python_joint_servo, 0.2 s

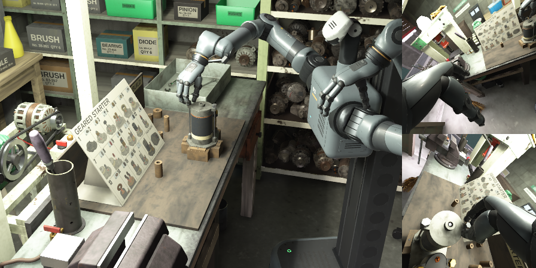R joints 101 80 -81 117 98 -53 23, 578 -113 1026, 4 2 -100, 77 64 4, 19, tips 17 29 124, 25 64 125, 6 64 125, -13 40 66. L joints -66 83 136 114 126 -115 24, 207 421 1249, 0 1 -100, -100 0 0, 96, tips 17 13 122, 29 -106 123, 6 -107 125, -18 -107 121. Torso joints 516. Base. Camera 675 1584 1848, -7 -87 -49, -100 8 -1
right.servo_j([1.763, 1.392, -1.410, 2.040, 1.710, -0.926, 0.401])
right.gripper.move(0.019)
right.move_thumb(0.017, 0.029, 0.124)
right.move_index(0.025, 0.064, 0.125)
right.move_middle(0.006, 0.064, 0.125)
right.move_ring(-0.013, 0.040, 0.066)
left.servo_j([-1.145, 1.449, 2.377, 1.996, 2.192, -2.009, 0.427])
left.gripper.move(0.096)
left.move_thumb(0.017, 0.013, 0.122)
left.move_index(0.029, -0.106, 0.123)
left.move_middle(0.006, -0.107, 0.125)
left.move_ring(-0.018, -0.107, 0.121)
torso.move(0.516)
base.move(0.000, 0.000, 0.000)

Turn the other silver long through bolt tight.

right.servo_j([1.645, 1.320, -1.244, 1.840, 2.059, -1.032, -0.229])
right.move_middle(0.006, 0.065, 0.124)
right.move_ring(-0.013, 0.040, 0.067)
left.servo_j([-1.146, 1.451, 2.378, 1.994, 2.191, -2.010, 0.427])
